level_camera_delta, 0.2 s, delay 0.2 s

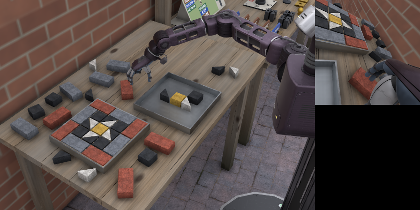R -72 922 1229, 1 100 -1, -99 1 -16, 64, tips 12 1 105, 20 78 105, 5 77 105, -8 34 55, -18 32 50. Base. Camera 1002, 0 65 76, 100 0 0

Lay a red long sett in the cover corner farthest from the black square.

R441519517501504501501t500500500i500500500m500500500r500500500l500500499 B500500500
